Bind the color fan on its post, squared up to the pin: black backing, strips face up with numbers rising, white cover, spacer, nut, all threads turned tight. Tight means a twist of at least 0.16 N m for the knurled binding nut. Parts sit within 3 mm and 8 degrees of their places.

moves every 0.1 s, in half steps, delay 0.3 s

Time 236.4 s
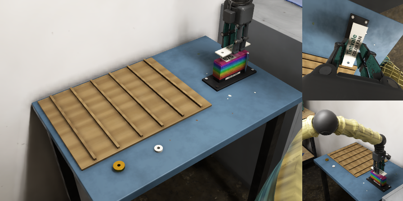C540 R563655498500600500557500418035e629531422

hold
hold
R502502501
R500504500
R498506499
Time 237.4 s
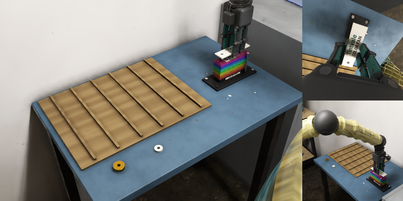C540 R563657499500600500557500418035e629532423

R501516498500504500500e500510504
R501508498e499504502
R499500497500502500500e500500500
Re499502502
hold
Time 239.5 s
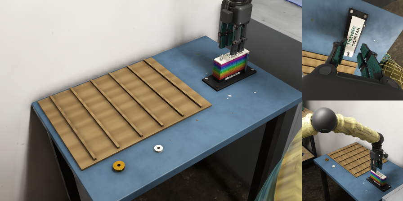C540 R560652493500600500555500416040e629527421

R438514419e460480504
R439520422e456482507
R443524423e450482506
R443526423e444482505
R441522423500500500500e437482504
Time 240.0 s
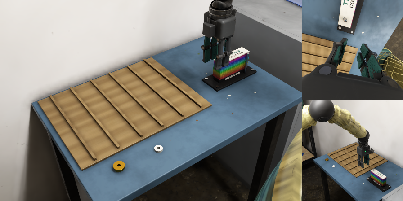C540 R543653472501600500555500416040e619518419

R440518420e430482505
R438518419e427484503
R439522422e420486502
R441524423e417488500
R441520423e412488496
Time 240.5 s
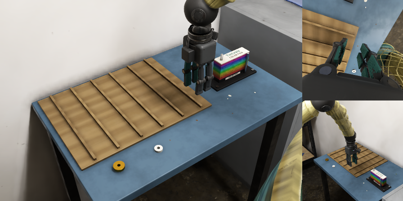C540 R526659450501600501555500416040e601512421

R439520422e408488491
R441522423e404492489
R443528426e401498487
R447536432e399506487
R464542452
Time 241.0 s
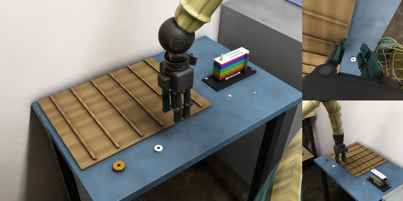C540 R509666429501600500555500416040e576508419

R481540475e425512489
R494528490e444504487
R499516497e465500489
Re479496489
hold
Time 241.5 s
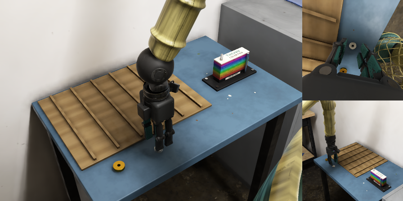C540 R498676413501600500555500417040e549509415

Re490496493
R502500501
hold
R500500500
hold
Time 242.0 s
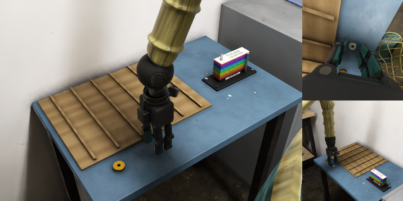C540 R498678413500600500555500417040e543509413

R500508500
R502516501e472506493
R502518501e463504488
R500516500e465504489
R500512500e471504490
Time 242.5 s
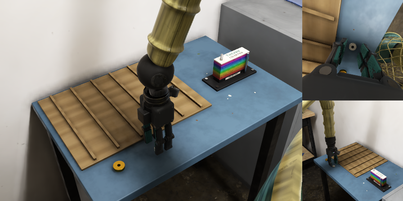C540 R498679413500600500555500417040e542509413

R500508500e476502490
Re488500494
hold
hold
hold
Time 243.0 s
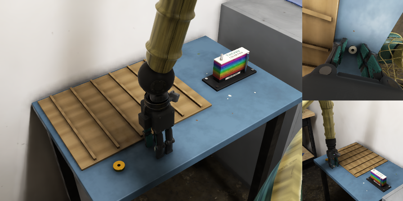C540 R498683414500600500555500417040e534510410

hold
hold
R498498499
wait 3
R500500500500502500476
hold
hold
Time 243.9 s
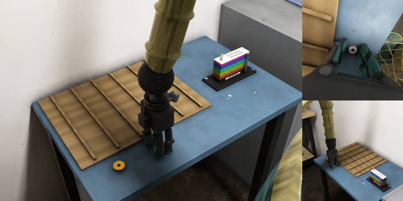C540 R498683414500600500555500417040e533510410

hold
R501490498
R500474500500498500495
R506460510e551476506
R518454523e576476514
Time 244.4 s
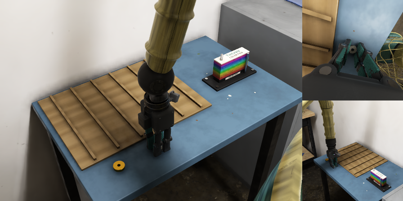C540 R498683414500600500555500416021e533510410

R530456542e595482521
R545462561e607494528
R552466574e613500529
R555466577e612504523
R555468577e606506516
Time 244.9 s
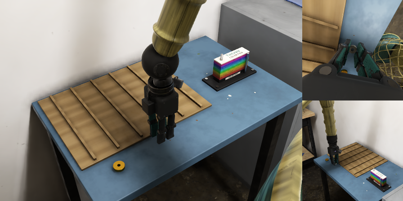C540 R502673419500600500555500417021e549504412

R553466577e598508510
R555466577e591508506
R555466577e586510503
R554466579e580512501
R554466579e574514500
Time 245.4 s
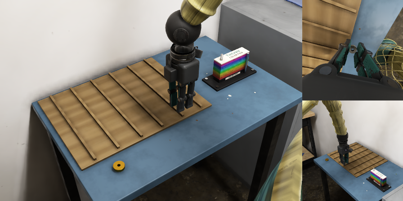C540 R517663440500600500555500417021e581506418

R555468577e568516499
R555470577e561518500
R556476580e554522500
R556484583e545526505
R554492579e538530508
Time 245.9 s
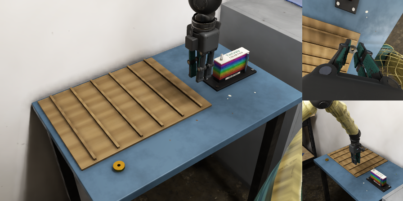C540 R532654462500600500555500416021e604510419

R551498576e531532509
R542506562
R530512542
R517512524
R504510509
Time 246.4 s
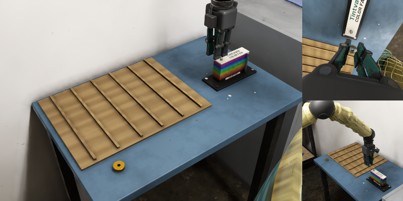C540 R548650485500600499555499416021e617518420

R498506499
hold
R499500497
hold
hold
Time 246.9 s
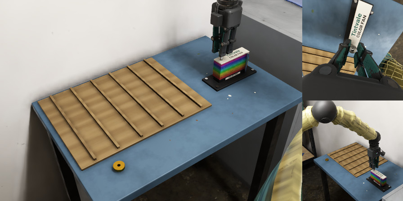C540 R553653491501600500555500416021e618522422

hold
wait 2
R500502500
R500506500
R498508499
R499508497
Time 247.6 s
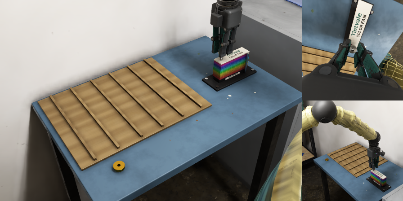C540 R553654491501600500555500416021e618522422

R501508498
R500508500
R498508499e504510505
R498510499e505510503
R501510498e501506503
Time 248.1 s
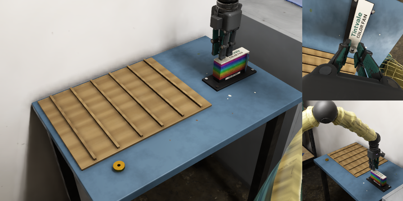C540 R553656491501600500555500416021e617523423

R499508497
R498506499
R498508499
R499508497
hold
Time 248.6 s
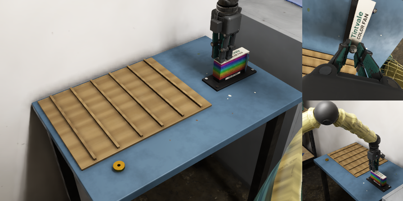C540 R553659491501600500555500416021e617525424

hold
R498498499
hold
hold
hold
hold
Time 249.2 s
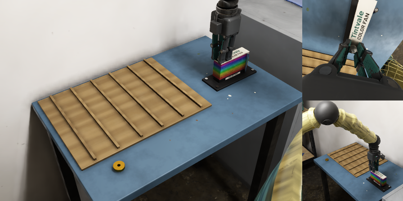C540 R553660491501600500555500416021e616525424

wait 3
R498498499500500500512
R499500497
R501502498
hold
hold
R498496499
R498492499
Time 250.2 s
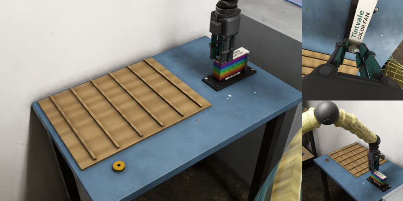C540 R553660491501600500555499416033e616525424

R497478496
R494466490500500500516
R481458477500496500500e506474485
R465460459500488500500e501472485
R448480440500466500500e493480492
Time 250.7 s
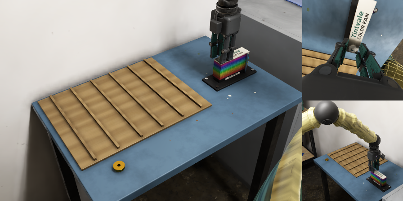C540 R553658491501600500555499416033e616524424

R434502426500442500500e487494500
R432514422500426500500e486504506
R432516422499420502500e484508510
R431514420499418502500e481510511
R431514420499416502500e476512512
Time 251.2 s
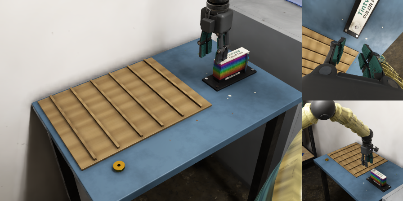C540 R542652479501600501574500433049e615518421

R433514421499416502500e470512514
R432514422499416502500e463512515
R432516422499416502500e456512516
R431516420500418500500e452512516
R431514420500418500500e445512515
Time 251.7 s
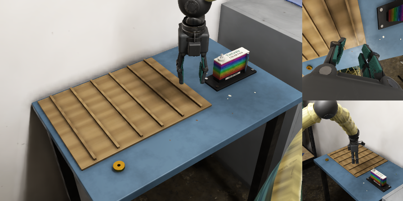C540 R523656457500600501600500506049e608520424

R433514421499416502500e442512513
R432516422497416501500e438510511
R432516422499418502500e432512510
R432516422499418502500e429512507
R432514422499416502500e426512505
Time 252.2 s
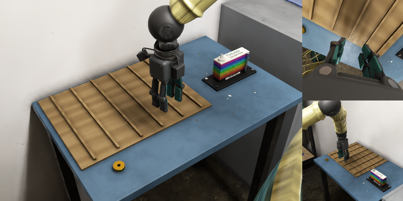C540 R503661435501600501564499577049e593523428

R432514422497416501500e424516504
R432516422497420501500e420516502
R435524424499428502500e416520497
R441530431499438502500e419522497
R459538452499462502500e436526499
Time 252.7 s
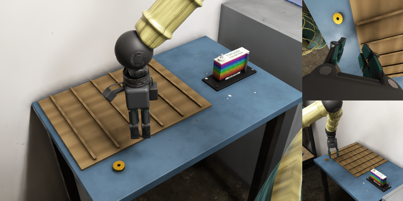C540 R484665413500600500488500599049e571526429

R477540475499486502500e455524500
R491530491e477518502
R498514499e495510502
R500506500e499504502
Re500502500
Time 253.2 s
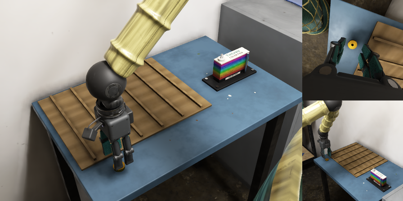C540 R471674398500600500445500584049e551532428

hold
hold
hold
hold
R501510498
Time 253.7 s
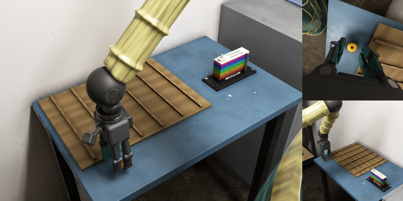C540 R471677398500600500445500584049e550534429

R503522499
R503526499
R500522500
R500514500
R498508499
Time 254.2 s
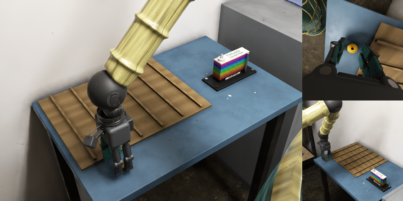C540 R471680398500600500446500584049e549535429

Re501506503
hold
hold
R501500498500500500476
hold
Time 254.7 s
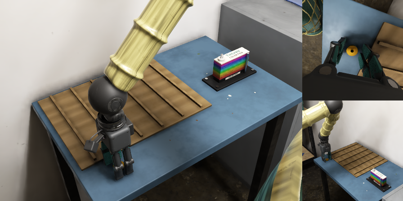C540 R471683398500600500445500584049e547537429

hold
hold
R500496500
R502480501
R504464505
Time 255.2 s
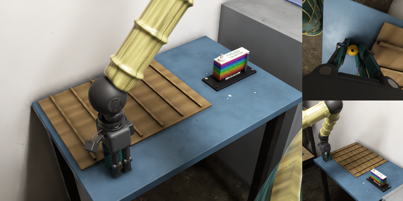C540 R471683397500600500445500584029e547537429

R517456515500496500500
R529458531500492500500e561484509
R546464551500482500500e583490513
R561472565500470500500e596496513
R567476570500462500500e606500512
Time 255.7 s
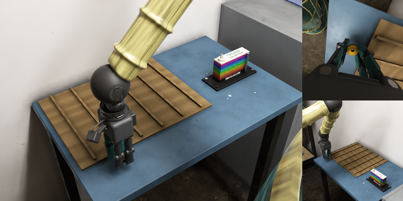C540 R474675400499600500444500583029e552533429

R569474571501460498500e604504508
R569474571501458498500e606506505
R570474574500458500500e606510500
R570474574500458500500e606514496
R568474573502458501500e601514491
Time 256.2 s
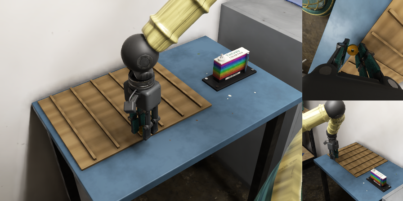C540 R491667419500600500421500561029e579532432

R568474573503458499500e596518488
R568472573501458498500e592522487
R570474574501458498500e589524485
R569474576501460498500e582526484
R567474575500460500500
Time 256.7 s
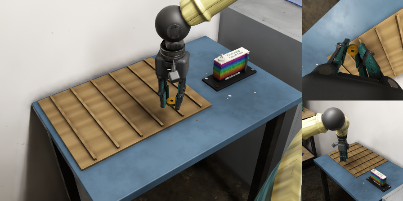C540 R511660439499600499403499525029e609536431

R567474575502458501500
R569474576503458499500
R569474576501458498500e559532481
R569480576501458498500e554538483
R569488576503460499500e546538485
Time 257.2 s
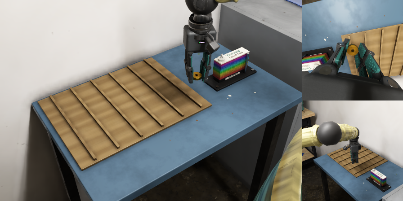C540 R530654460499600499401499485029e633545426

R566494574503470499500
R560498567503480499500
R546506551501490498500
R530510533
R512510515
